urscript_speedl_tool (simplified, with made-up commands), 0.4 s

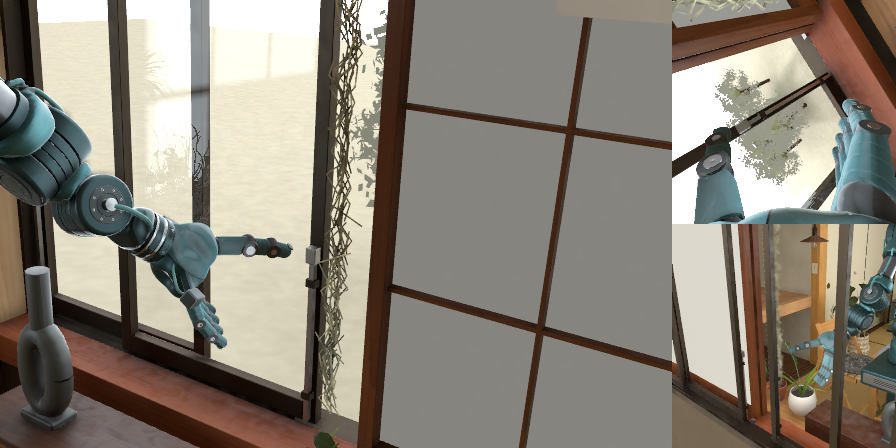R -105 430 971, 69 58 44, -63 77 -4, 126, tips 0 -76 145, 35 74 147, 12 74 147, -12 74 147, -35 74 147. Camera 1416, 2 32 95, 100 -5 0

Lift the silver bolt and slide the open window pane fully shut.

speedl(in_tool([0.000, 0.018, 0.030, 0.02, -0.03, -0.13]), a=5)
rq_move(0)
set_thumb([0.000, 0.000, 0.000])
set_index([0.000, 0.000, 0.000])
set_middle([0.000, 0.000, 0.000])
set_ring([0.000, 0.000, 0.000])
set_little([0.000, 0.000, 0.000])
